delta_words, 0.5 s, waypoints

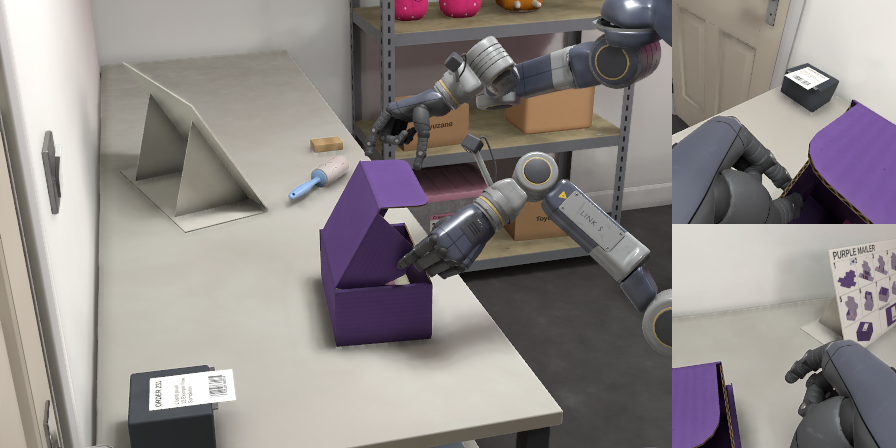R 86 575 1553, -33 85 -42, -88 -11 47, 55, tips 15 -1 125, 15 94 125, 6 43 74, -10 40 66, -22 39 60. L 91 652 1289, -72 63 29, 38 1 93, 0, tips 17 -38 124, 16 -53 126, 6 -45 62, -10 -43 56, -22 -42 51. Base. Camera 792, -1 41 91, 100 3 0

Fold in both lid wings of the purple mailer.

R left 20 up 48 near 32 tipaway 14 ccw 15 tipright 5 close 1t500500500i500500500m500500499r500500500l500500500 L down 4 away 2 cw 1 tipright 1 open 1t498482493i504520492m500500500r500500500l500500500
